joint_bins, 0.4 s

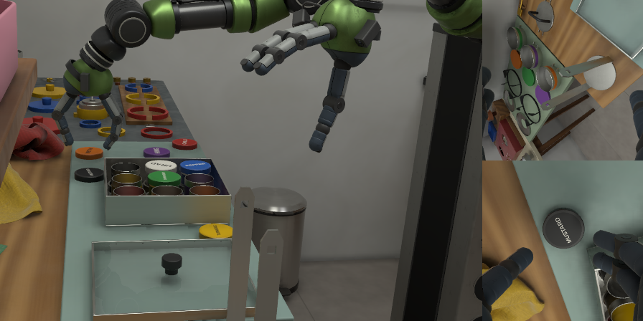R joints -9 12 72 -16 -47 -154, 596 -163 90, -1 0 -100, -99 17 1, 57, tips 0 -37 145, 12 37 147, -12 37 147. L joints 26 -23 138 0 -110 0, 369 360 286, 62 31 -72, -65 -31 -69, 126, tips 0 75 145, 12 -74 147, -12 -74 147. Torso joints 826. Base. Camera 606 1110 457, -23 -93 -30, -97 22 7

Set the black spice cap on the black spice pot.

129 135 92 124 155 135 130 128 125 128 128 130 128 128 131 128 128 128 128 128 128 128 255 128 128 128 128 128 128 128 128 128 128 128 128 128
